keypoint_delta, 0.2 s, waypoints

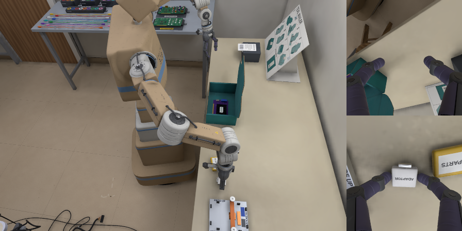R 132 1005 424, 0 100 -1, 19 1 98, 42, tips 0 -29 146, 0 29 146. L 161 881 1186, 20 97 -16, 63 0 77, 65, tips 0 41 146, 0 -41 147. Base. Camera 1822, -7 78 63, 100 9 0

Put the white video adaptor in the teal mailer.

R500500500503500517497500483t500502500i500496499 L500500500497500496503500503t500501500i500500500 B500500500
